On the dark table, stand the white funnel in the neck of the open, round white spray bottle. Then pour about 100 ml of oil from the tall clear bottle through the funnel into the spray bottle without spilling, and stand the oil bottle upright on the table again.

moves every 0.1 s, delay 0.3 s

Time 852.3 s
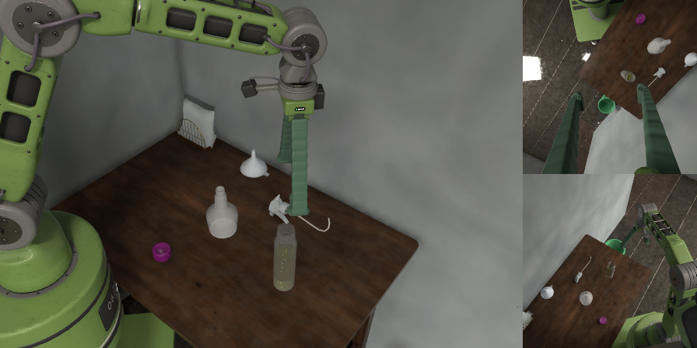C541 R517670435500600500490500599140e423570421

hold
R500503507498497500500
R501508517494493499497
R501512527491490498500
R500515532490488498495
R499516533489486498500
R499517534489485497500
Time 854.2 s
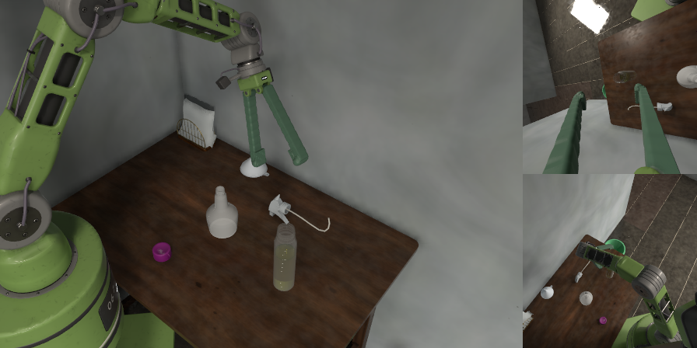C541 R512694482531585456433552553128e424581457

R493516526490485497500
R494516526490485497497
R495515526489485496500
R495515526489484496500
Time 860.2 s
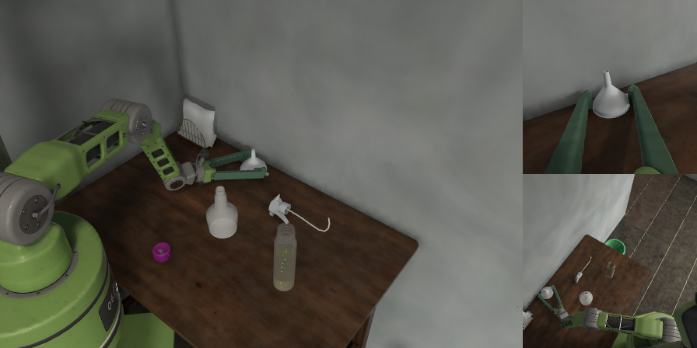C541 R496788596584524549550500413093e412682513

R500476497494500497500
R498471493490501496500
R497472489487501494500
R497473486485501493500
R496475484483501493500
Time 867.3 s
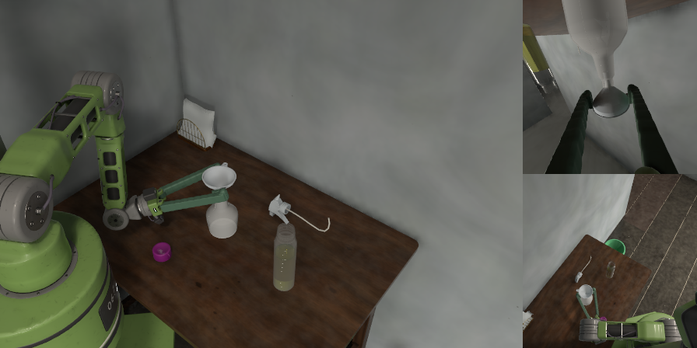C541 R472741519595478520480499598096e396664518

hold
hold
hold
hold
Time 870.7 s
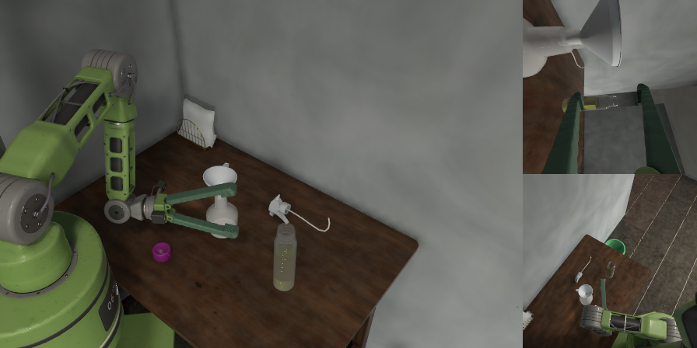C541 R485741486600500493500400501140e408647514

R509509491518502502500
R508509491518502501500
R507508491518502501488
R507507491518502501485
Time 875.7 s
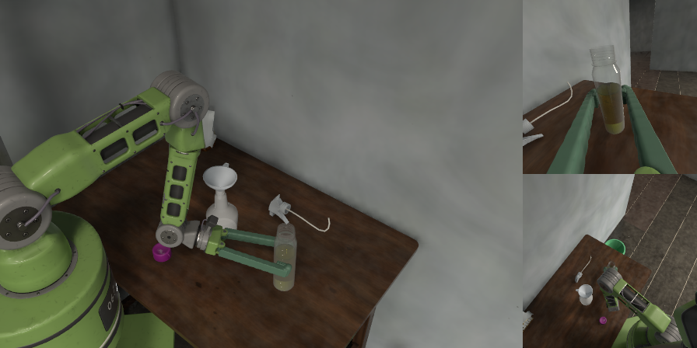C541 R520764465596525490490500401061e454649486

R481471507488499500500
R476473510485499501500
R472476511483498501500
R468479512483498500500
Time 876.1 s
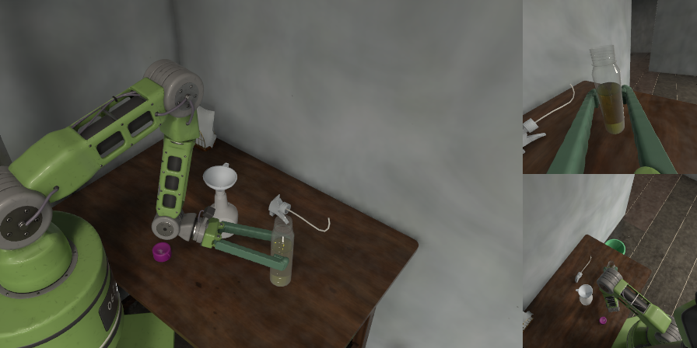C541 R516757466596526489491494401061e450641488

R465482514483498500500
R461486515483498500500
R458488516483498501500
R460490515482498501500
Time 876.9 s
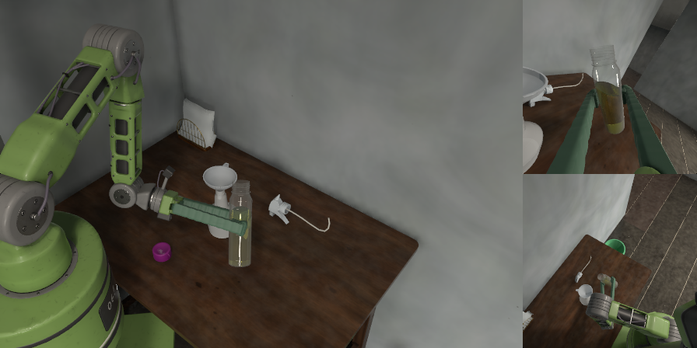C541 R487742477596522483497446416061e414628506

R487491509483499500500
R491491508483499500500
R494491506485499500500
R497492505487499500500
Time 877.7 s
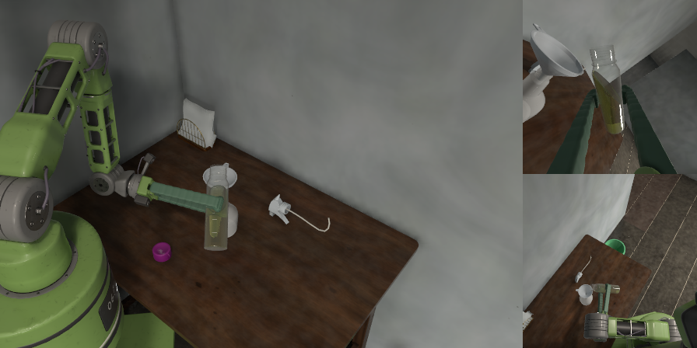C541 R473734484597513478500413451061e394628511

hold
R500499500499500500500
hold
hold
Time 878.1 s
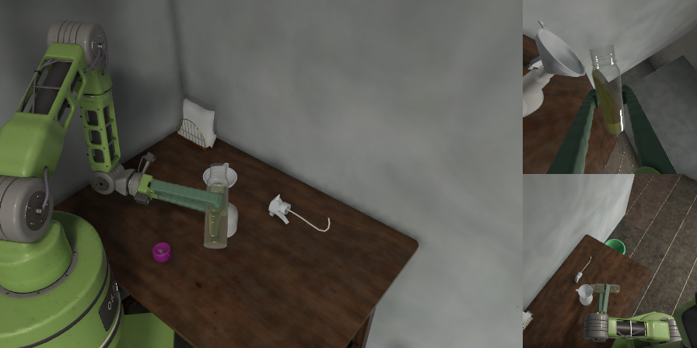C541 R473734485597512477500411455061e394628512

hold
hold
hold
hold
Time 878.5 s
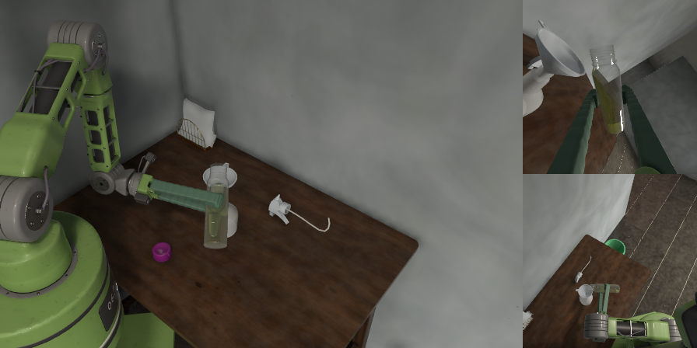C541 R473734485597511477500410456061e394628512

R499498500496500500500
R499496501492500500500
R499495502490500500500
R500494501490500500500
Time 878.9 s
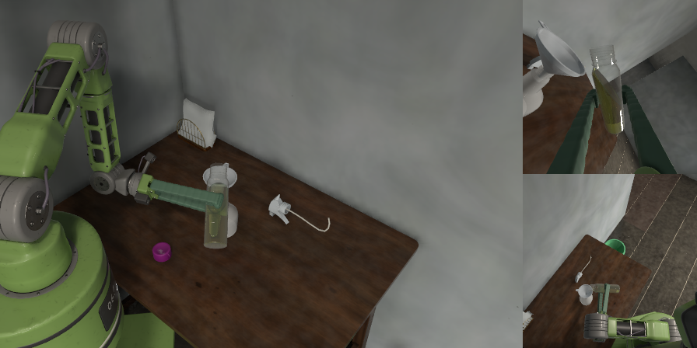C541 R473734485597511477500410456061e394628512

R500493501491499500500
R500493500491499500500
R500494500492500500500
R500496500494500500500
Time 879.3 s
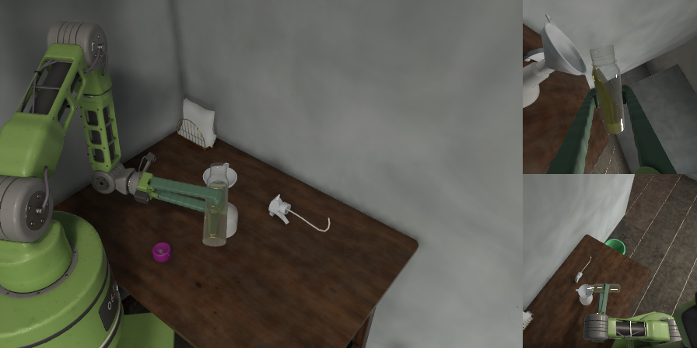C541 R473732486597508475500405468061e394628512

R500497500496500500500
R499498500497500500500
R499498500497500500500
R500498500
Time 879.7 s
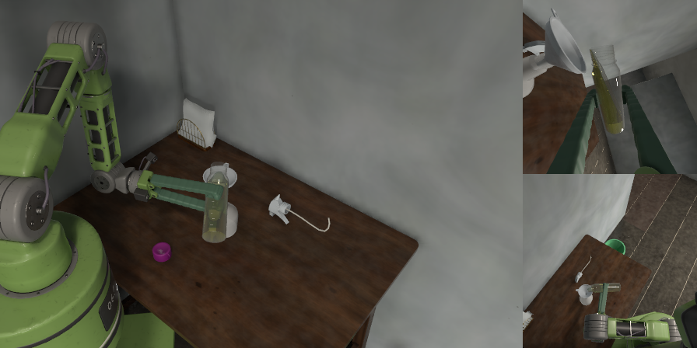C541 R473729486597506475500402479061e394628512

R500498500499500499500
R500499500499500500500
R500499500499500500500
hold
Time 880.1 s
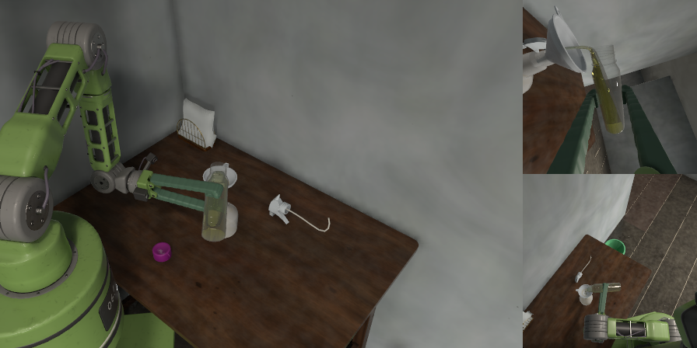C541 R473729486597505475500402482061e394628512

R500499500499500500500
hold
R500499500499500500500
hold
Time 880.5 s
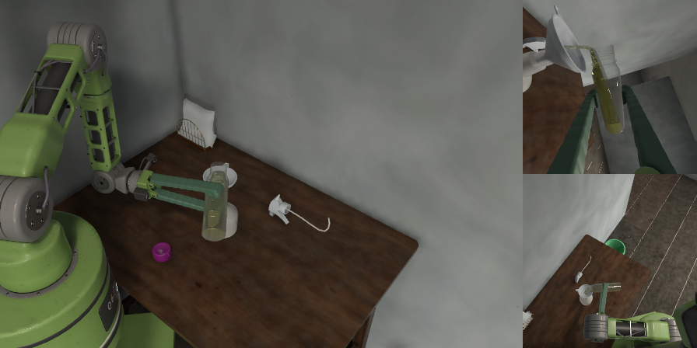C541 R473729486597504475500401483061e394629512

hold
R500499499499500500500
hold
hold
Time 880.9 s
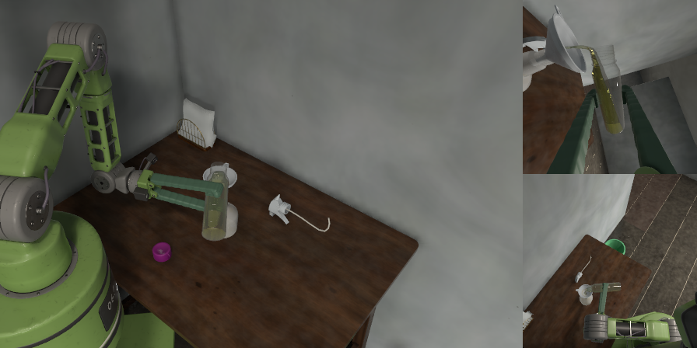C541 R473728486597504475500401484061e394629512

hold
R499499501499500500500
hold
R500499500
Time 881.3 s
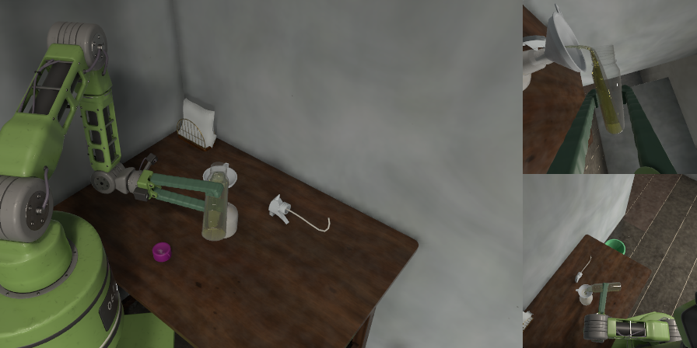C541 R473728486597504475500401485061e394629512

hold
R500499500499500500500
hold
hold
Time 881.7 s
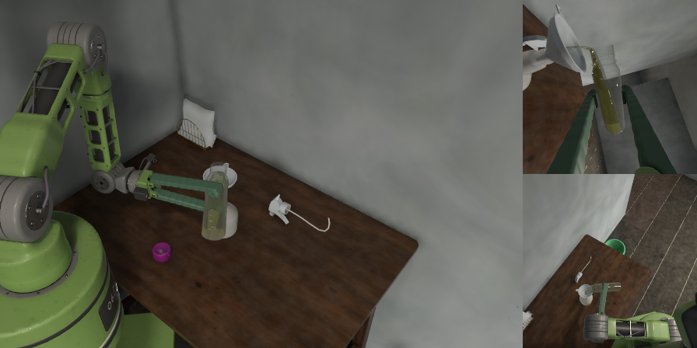C541 R473728486597504475500401485061e394629512

R500499499499500500500
hold
R500499500
hold
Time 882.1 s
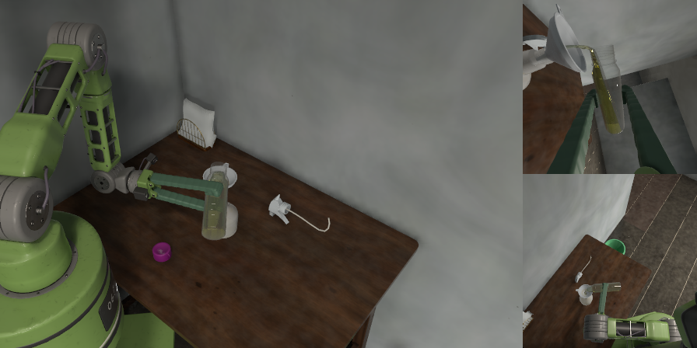C541 R473728486597504475500401486061e394629512

R500499500499500500500
hold
hold
hold
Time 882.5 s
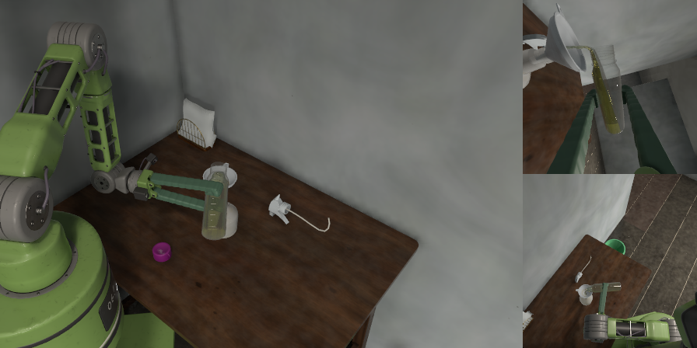C541 R473728486597503475500401487061e394629512

hold
hold
hold
hold
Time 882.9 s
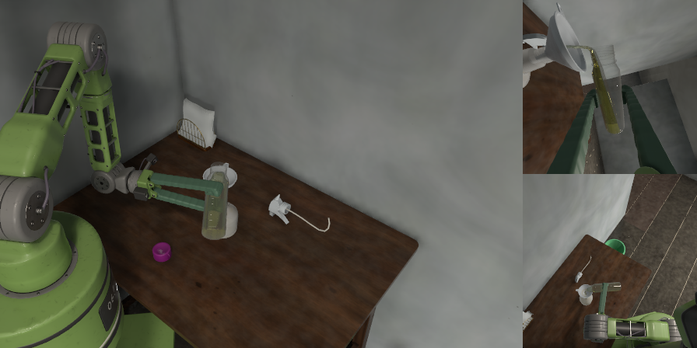C541 R473728486597503475500401487061e394629512

hold
hold
R500501500502500500500
R500502500504500500500
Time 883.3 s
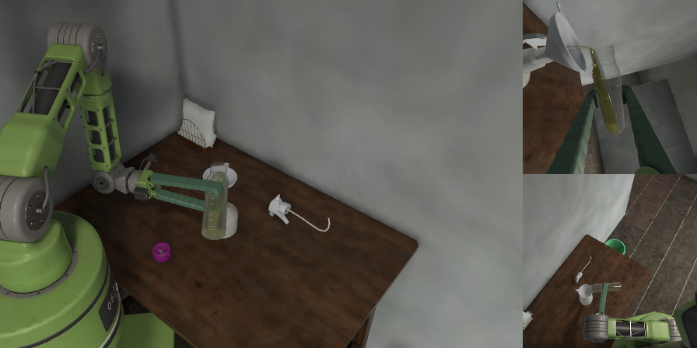C541 R473728486597503475500401487061e394629512

R500504500507500500500
R500506500510500500500
R500507500512500500500
R500508499513500500500
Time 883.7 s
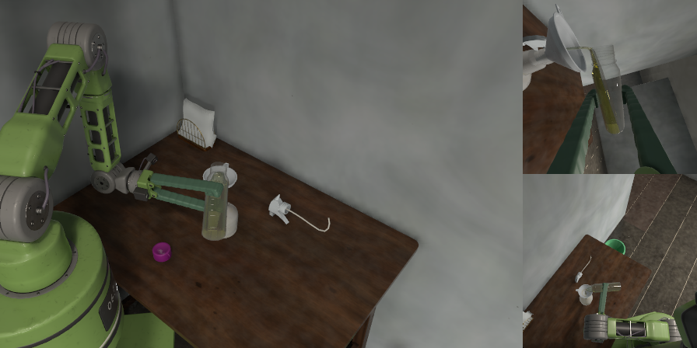C541 R473728486597504475500401484061e394629512

R499509499513500500500
R499508499511501500500
R500504500507501500500
hold
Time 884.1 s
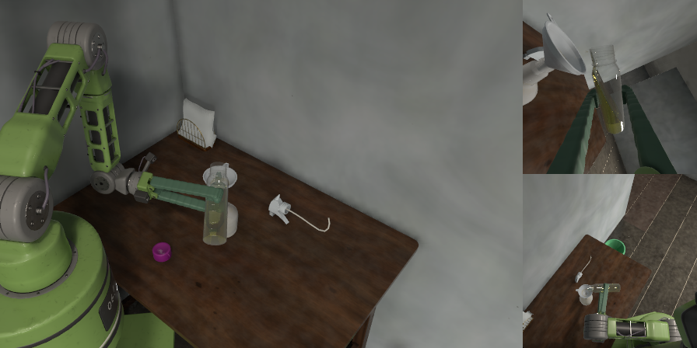C541 R473732486597508476500406467061e394628512

hold
hold
hold
hold
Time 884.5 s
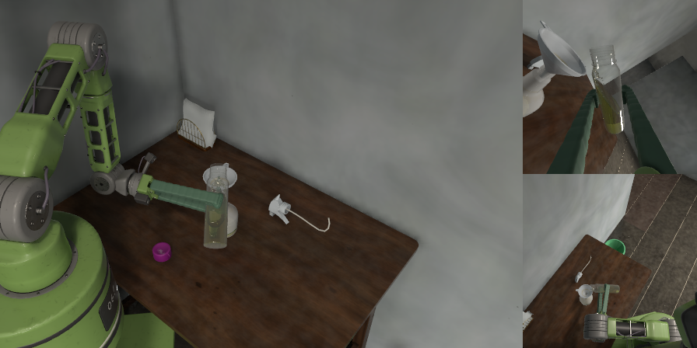C541 R473734486597511477500410456061e394628512

hold
R500503497504500500500
R501506495510500500500
R503506494513500500500
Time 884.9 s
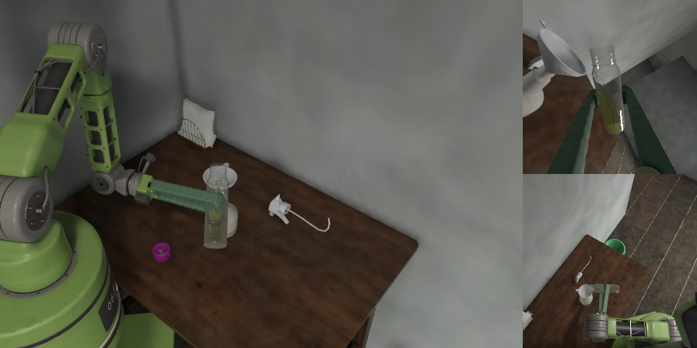C541 R473734486597511477500410456061e394628512

R504507494513500500500
R507508493514501500500
R511508493516501500500
R517508492517502500500
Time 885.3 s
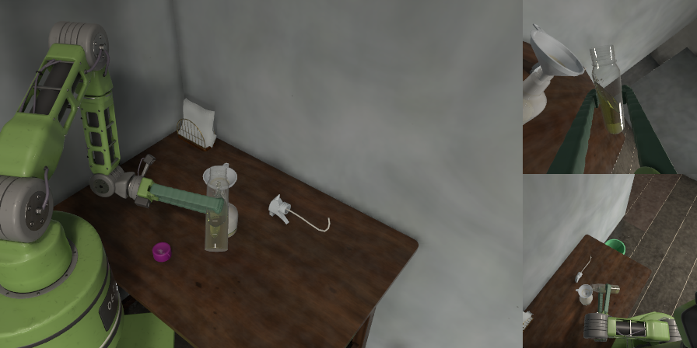C541 R474736484597514479500417445061e395628512

R522508489517502500500
R529508487517502500500
R535508486517502499500
R539508484517503499500
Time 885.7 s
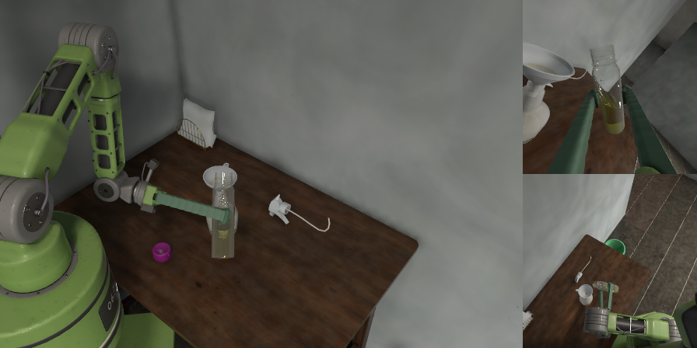C541 R479740481596519481499433426061e402629510

R540509484517503499500
R538513485517502499500
R535516486517501499500
R531517488516501499500
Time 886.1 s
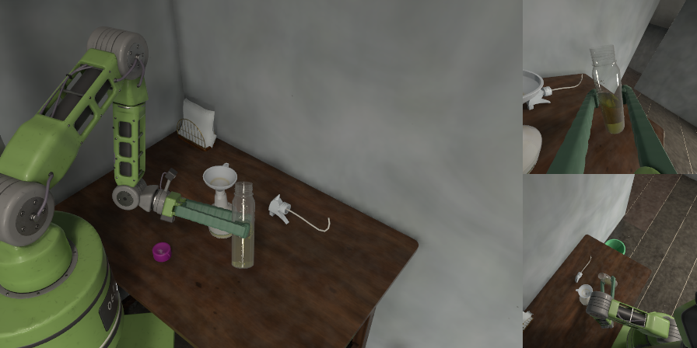C541 R493744475596523483495455411061e421630504

R528517489515502499500
R524519491513501499500
R520520493511501499500
R515520495508501499500
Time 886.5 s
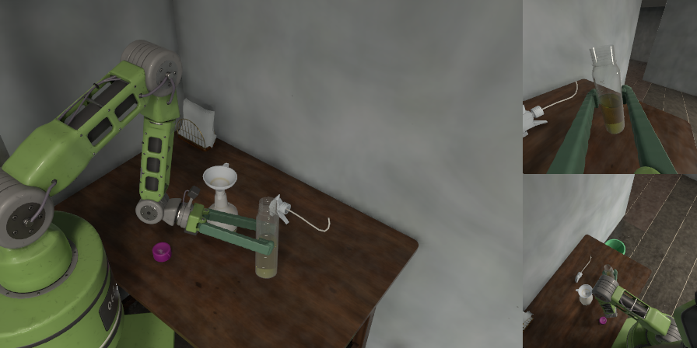C541 R509750469596525487492479403061e441635494

R509519497506500499500
R505515499503500500500
R502511499
R500506500500500501500
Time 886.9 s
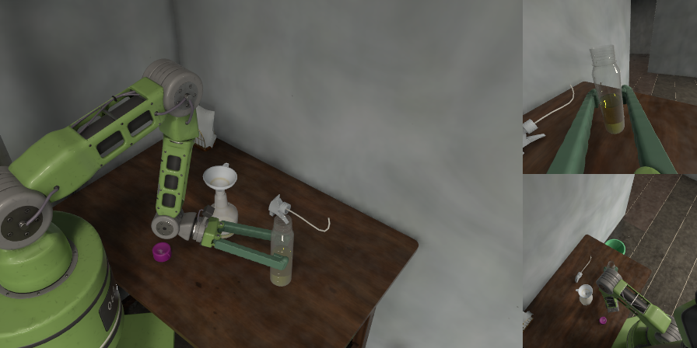C541 R518759465596525489489496401061e451643487

hold
R500500500
hold
hold
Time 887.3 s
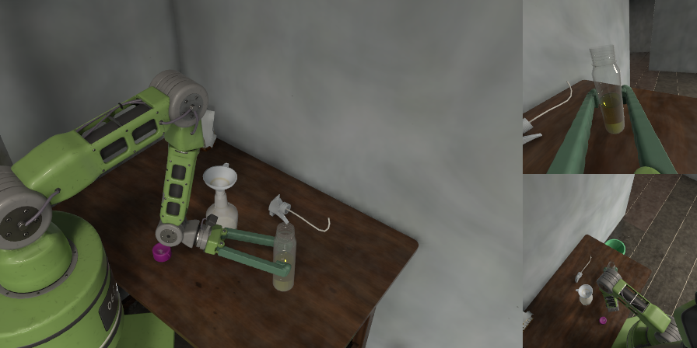C541 R519764465596525489489499401061e453649486

R500501500501500500529
hold
hold
hold
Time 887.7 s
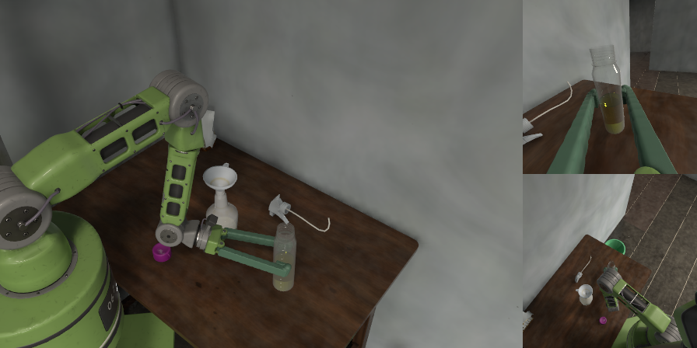C541 R519764465596526490489499401061e453648486

hold
hold
hold
hold
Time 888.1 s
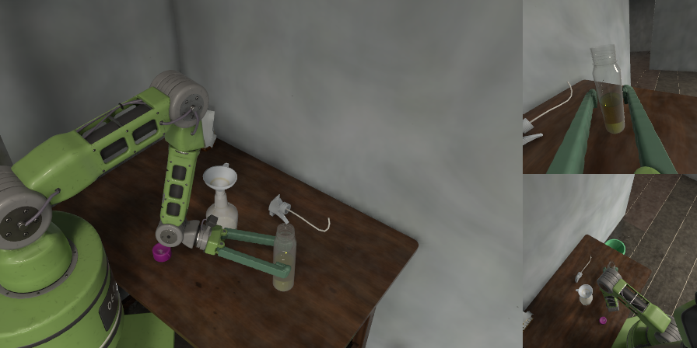C541 R519765465596526490489500401072e454649486

R498499500500500500510
R486494502
R473489504500500500520
R464483504
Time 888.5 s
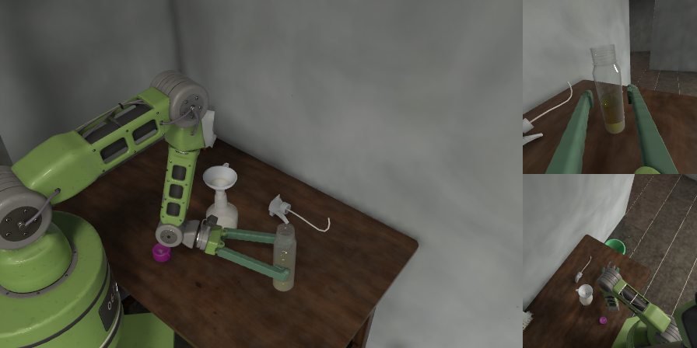C541 R519765465596526490489500401090e454649486

R462479503
R463476503
R465476503
R470477503
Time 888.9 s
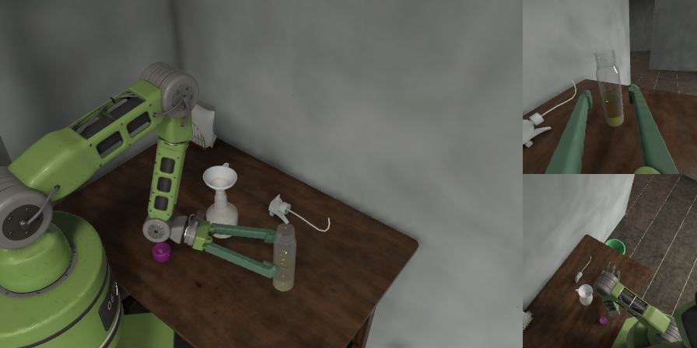C541 R509760466596526490490500401101e446645493

R476480502
R486488501
hold
hold
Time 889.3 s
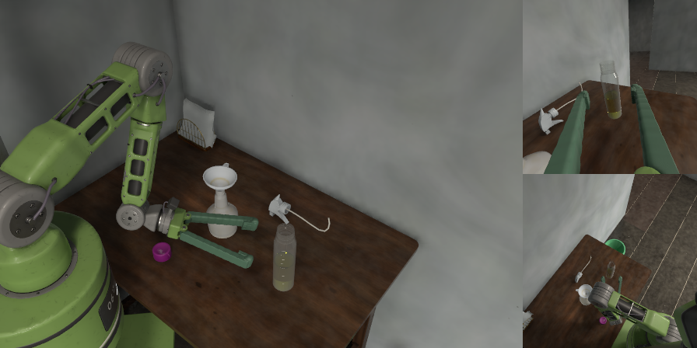C541 R494750468596526491490500400110e430637501

hold
hold
hold
hold
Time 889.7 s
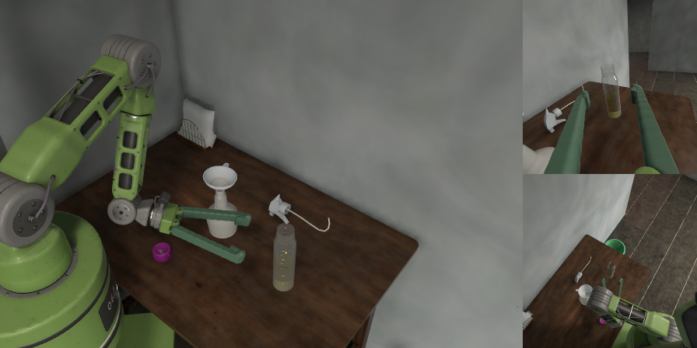C541 R491747468596526490490500401110e425634503

hold
hold
hold
hold
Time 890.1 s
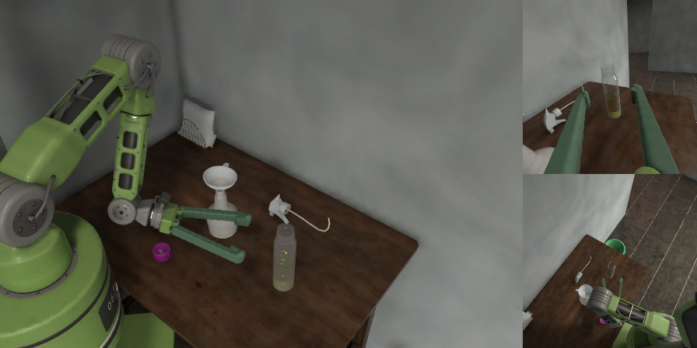C541 R491747468596526490489500401110e425634503

hold
hold
hold
hold
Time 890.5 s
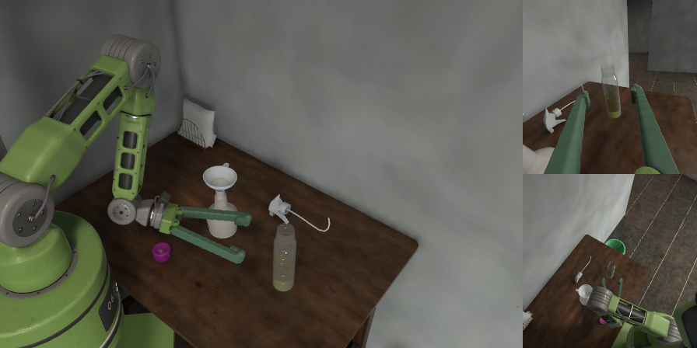C541 R491747468596526490489500401110e425634503

hold
hold
hold
hold
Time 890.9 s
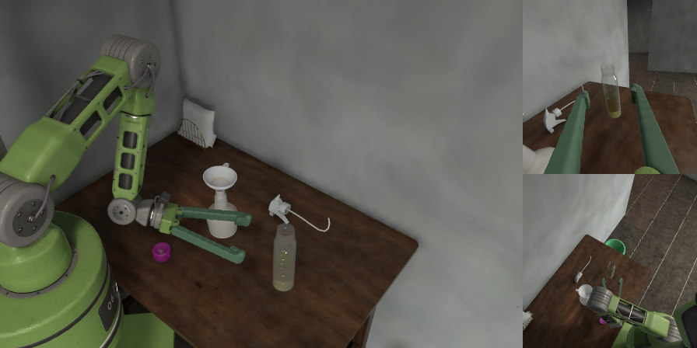C541 R491747468596526490489500401110e425634503

done
